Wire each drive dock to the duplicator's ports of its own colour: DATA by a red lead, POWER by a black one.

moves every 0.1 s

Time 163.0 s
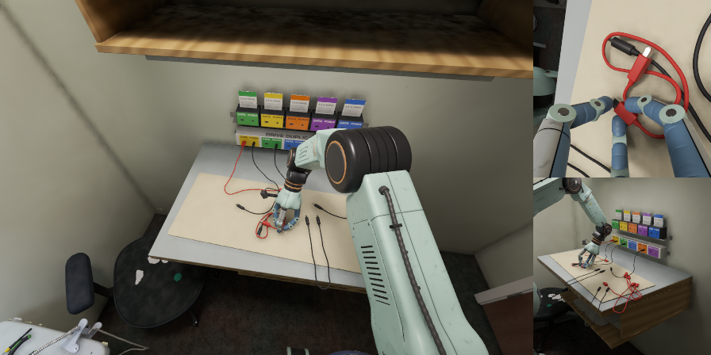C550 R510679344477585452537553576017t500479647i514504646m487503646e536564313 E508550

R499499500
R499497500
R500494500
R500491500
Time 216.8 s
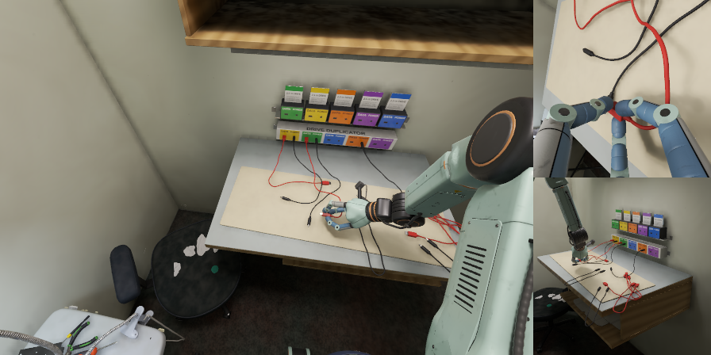C550 R553670350440572535563569466013t500479647i507496640m487503644e577545298 E508550

R505511496497485498500
R503513498498487498500
R500512499499492499500
R500509500
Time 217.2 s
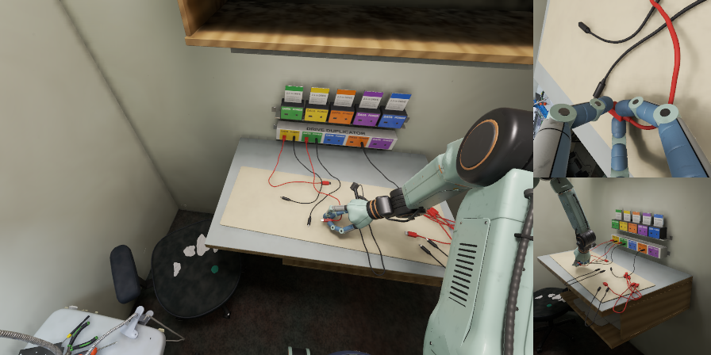C550 R554675348437574522570567476013t500479647i507496640m487503644e578550301 E508550

R500507500
R500504500
R500502500
hold
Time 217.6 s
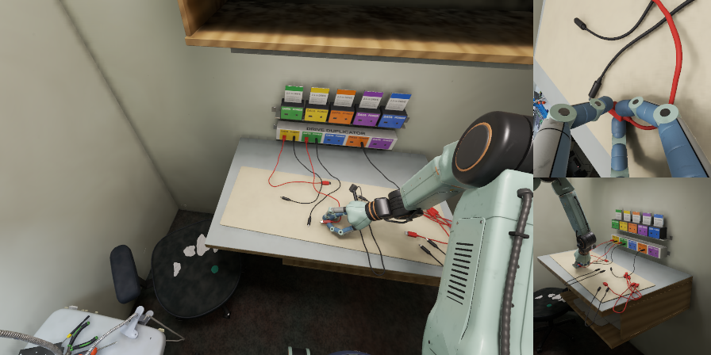C550 R554677348437574521570567476013t500479647i507496640m487503644e579552302 E508550

hold
hold
Ri491498495m511497495
Ri499500500m501500500
Rt500498500i502501500m498501500
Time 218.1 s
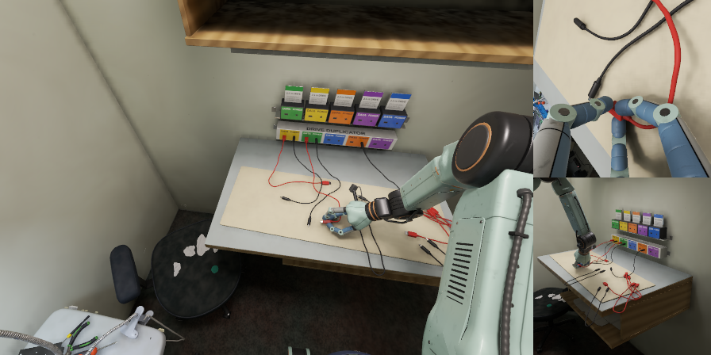C550 R554677348437574521570567476014t500479647i508495640m486503644e579552302 E508550

Rt500495500i503503500m496502500
Rt500493500i510510502m493505500
Rt500496500i513514505m493508502
Ri511512505
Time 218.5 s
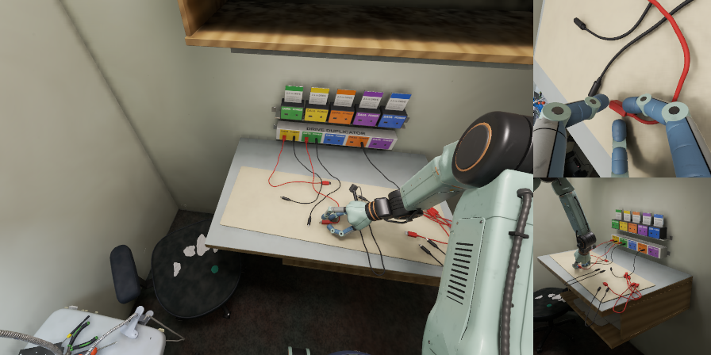C550 R554677348437574521570567476025t500473647i514501642m481506645e579552302 E508550

Ri506508503m497505501
Rt500501500
Ri501503501
Rm500501501
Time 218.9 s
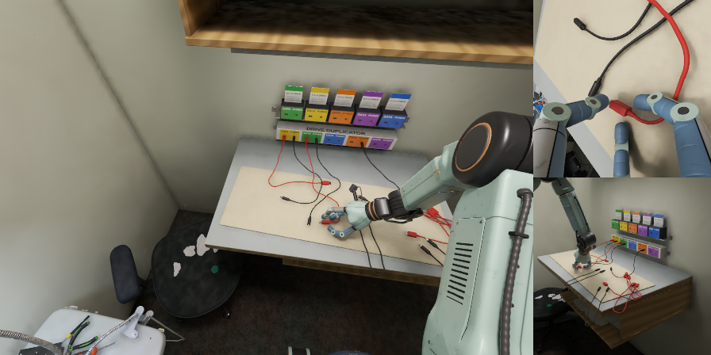C550 R554677348437574521570567476036t500474647i522512646m478512646e579552302 E508550

hold
R500500500
Ri501501501
R500499500i501502501m499502501
R500497500
R500494500m499501500
R500490500i500500499
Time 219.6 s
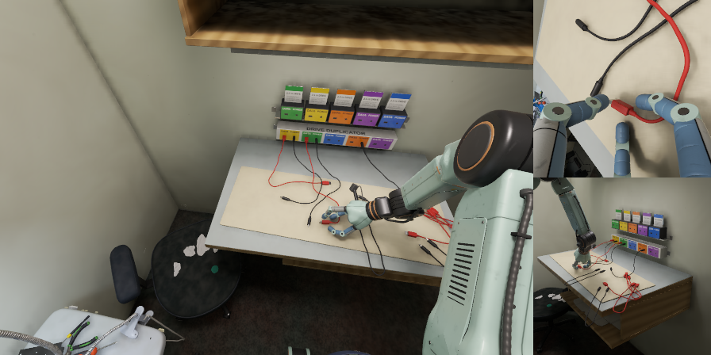C550 R554676348437574521570567476037t500474647i523514647m477514647e578551301 E508550

R500490500
Ri500499500
hold
hold
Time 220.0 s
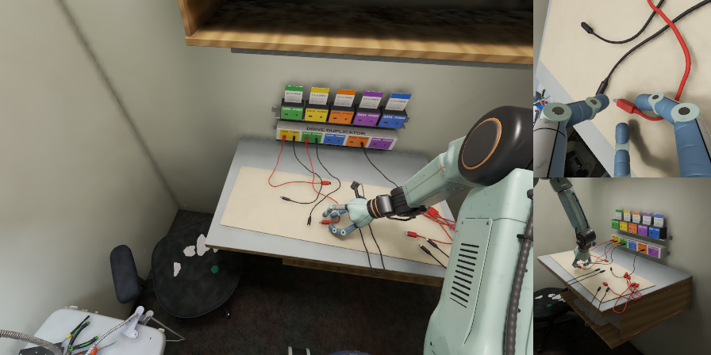C550 R554673348437574521570567476037t500474647i523513647m477514647e578549300 E508550

R503498501501494503500t500503500i498499500m502498500
R506497501501489505500t500510496i488493495m512493495
R508497501501487506500t500504500i496498500m504498500
R508496500501487506500t500509496i489494495m511494495
